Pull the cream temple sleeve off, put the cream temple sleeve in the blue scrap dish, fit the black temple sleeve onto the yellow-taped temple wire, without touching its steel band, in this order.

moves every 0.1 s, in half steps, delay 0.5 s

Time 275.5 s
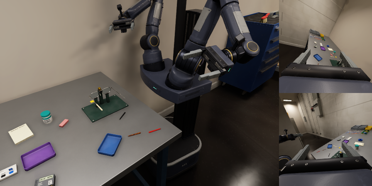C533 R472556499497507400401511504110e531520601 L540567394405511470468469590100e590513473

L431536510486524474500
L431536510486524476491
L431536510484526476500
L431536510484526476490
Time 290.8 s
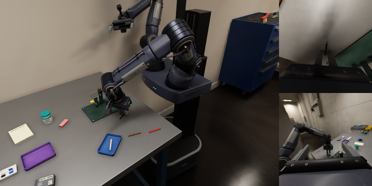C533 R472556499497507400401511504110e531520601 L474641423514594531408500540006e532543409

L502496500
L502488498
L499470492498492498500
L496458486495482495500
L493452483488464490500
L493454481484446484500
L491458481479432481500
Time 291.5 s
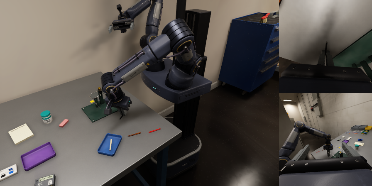C533 R472556499497507400401511504110e531520601 L474640423514594531408500540005e532542409

L493464481475422479500
L493468481475418479500
L493470483475418481500
L493472483473416484500
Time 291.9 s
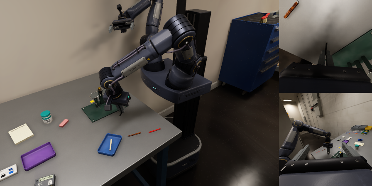C533 R472556499497507400401511504110e531520601 L473632420513595528402507521005e533537413

L493474481474416486500
L493476481474416490500
L493478481475414492500
L493482481475416494500
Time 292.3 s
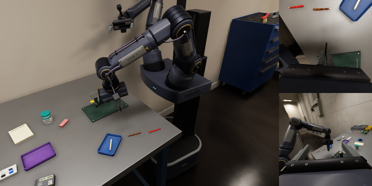C533 R472556499497507400401511504110e531520601 L471624416514597520410520462005e531532420

L493484481473416496500
L493486483473416498500
L493486483474416500500
L493490481476416501500
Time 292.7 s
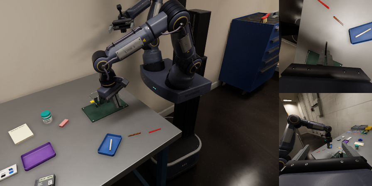C533 R472556499497507400401511504110e531520601 L470619411514599509453515413005e529528426

L493492481474414504500
L493496481475414506500
L493496481473414508500
L493498481473416512500
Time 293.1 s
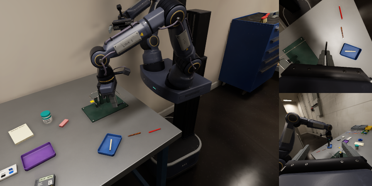C533 R472556499497507400401511504110e531520601 L468616407514599499514497401005e527526432

L493502483474418514500
L493504483474418514500
L493506481474418516500
L493508481475418520500
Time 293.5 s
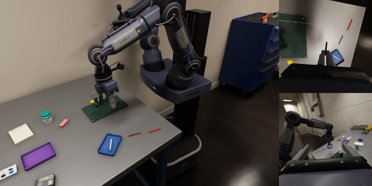C533 R472556499497507400401511504110e531520601 L466615403515598490570482431005e523525437

L493510481475418522500
L492512485477426522500
L491512491479438519500
L488508502486458514500
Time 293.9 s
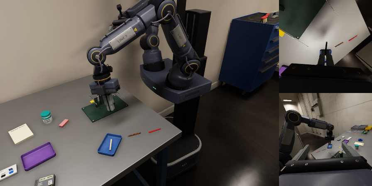C533 R472556499497507400401511504110e531520601 L464616398515597479599484497005e518525442

L487504510493476507500
L492502511496490503500
L496500511
hold
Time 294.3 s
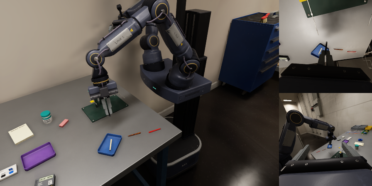C533 R472556499497507400401511504110e531520601 L462618395515595471589500546005e513527448

L500498502
hold
hold
L502500502
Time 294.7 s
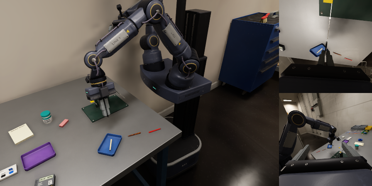C533 R472556499497507400401511504110e531520601 L460619396515594468580507560005e510528451

L501500504
L499500504
L499498504
L499498506
L499498506
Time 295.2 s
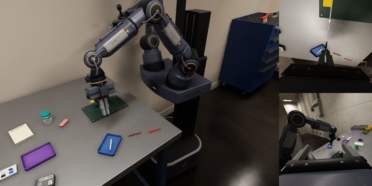C533 R472556499497507400401511504110e531520601 L459619397515594468580507560005e510528451

L499500506500498500500
L499500504
L499498504
L500498502
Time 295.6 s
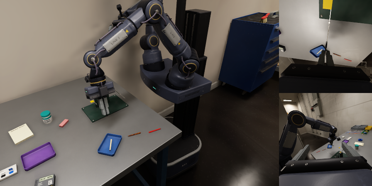C533 R472556499497507400401511504110e531520601 L459619398515594468580507560005e510528452

hold
hold
L500500502
L499500504
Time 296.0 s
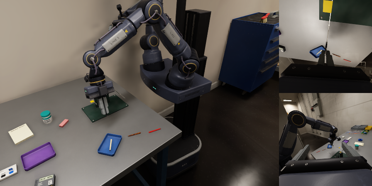C533 R472556499497507400401511504110e531520601 L458619399515594469580507560005e509528452

L494500511
L490500516
L485500522
L482500527
L480500529
L482500527
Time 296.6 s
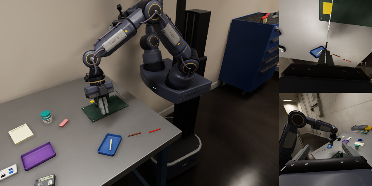C533 R472556499497507400401511504110e531520601 L458620399515594468579507560005e509528453

L482500527
L482498527
L482498527
L487498520
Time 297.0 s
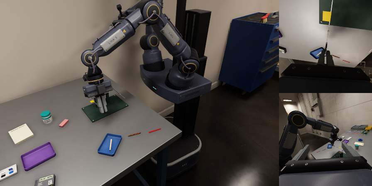C533 R472556499497507400401511504110e531520601 L455620403516593468579507560005e507529455

L490498514
L493498509
hold
hold
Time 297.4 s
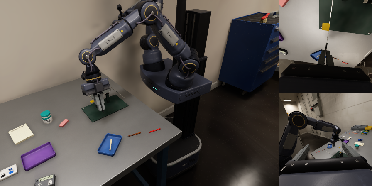C533 R472556499497507400401511504110e531520601 L452620407516593468579507560005e506530456

hold
L498500502
L502500498
hold
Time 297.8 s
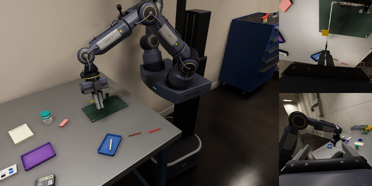C533 R472556499497507400401511504110e531520601 L451620408516593468579507560005e505530457

hold
hold
L502500498500500502517
hold
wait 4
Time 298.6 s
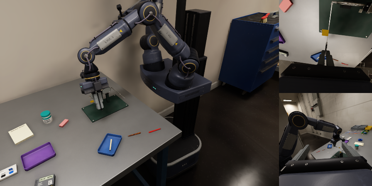C533 R472556500497507400401511504110e531520601 L451620408515594468580507560005e505530457

L502496502
L501490504
L501480506
L503472506501502504500
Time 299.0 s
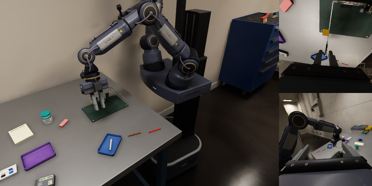C533 R472556499497507400401511504110e531520601 L451620408515594469580507560022e506530457

L509462505501504508500
L517454504500504514500
L527450502499506520500
L536450499498510527500
L540456496498510529500
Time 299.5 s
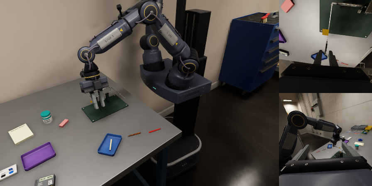C533 R472556499497507400401511504110e531520601 L451617409514594469580508560022e508528457

L538464494500508526500
L528472496499506520500
L520480499500504514500
L512488500501504508500
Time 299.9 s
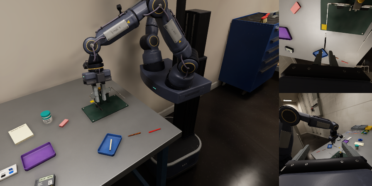C533 R472556500497507400401511504110e531520601 L455608409501595468581518556022e522518457

hold
hold
L502500502
hold
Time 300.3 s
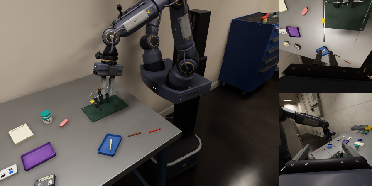C533 R472556499497507400401511504110e531520601 L462600409483593467579533551022e538513455

hold
hold
hold
hold
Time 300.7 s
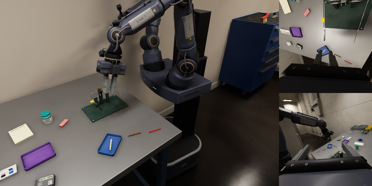C533 R472556499497507400401511504110e531520601 L462600408480593468579535550022e540512454

hold
hold
hold
hold
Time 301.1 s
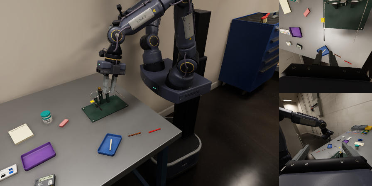C533 R472556499497507400401511504110e531520601 L462600409480593468579534550022e540512454

hold
hold
hold
hold
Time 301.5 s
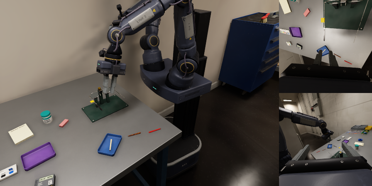C533 R472556499497507400401511504110e531520601 L462600409480593468579534551022e540512454

done
